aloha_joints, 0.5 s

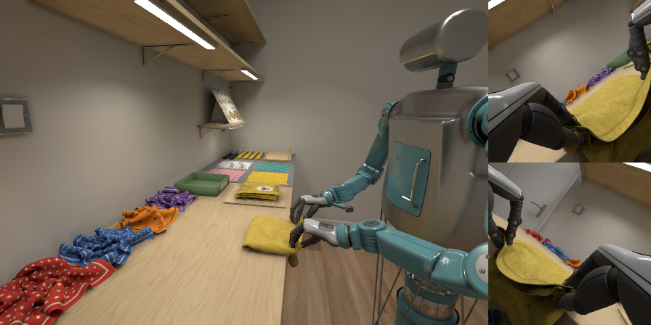R joints 6 33 -47 115 -43 -34 76, 441 -83 811, 54 30 -79, 78 18 60, 0, tips 15 35 126, 20 50 125, 4 52 126. L joints 33 40 -79 112 -45 -51 100, 456 71 811, 54 -29 -79, -78 17 -60, 0, tips 15 -37 126, 21 -52 126, 4 -51 126. Torso joints 301. Base. Camera 549 762 1220, 10 -97 -22, -99 -11 1
[0.574, 0.694, -1.372, 1.956, -0.793, -0.895, 1.739, 0.00, 0.015, -0.037, 0.126, 0.021, -0.052, 0.126, 0.004, -0.051, 0.126, 0.110, 0.571, -0.827, 2.002, -0.747, -0.594, 1.331, 0.00, 0.015, 0.035, 0.126, 0.020, 0.050, 0.125, 0.004, 0.052, 0.126, 0.301, 0.000, 0.000, 0.000]

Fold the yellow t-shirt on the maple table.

[0.573, 0.702, -1.370, 1.983, -0.781, -0.908, 1.721, 0.11, 0.015, -0.032, 0.124, 0.021, -0.064, 0.125, 0.005, -0.063, 0.125, 0.106, 0.578, -0.830, 2.025, -0.737, -0.608, 1.319, 0.13, 0.015, 0.031, 0.124, 0.021, 0.065, 0.126, 0.004, 0.063, 0.125, 0.301, 0.000, 0.000, 0.000]
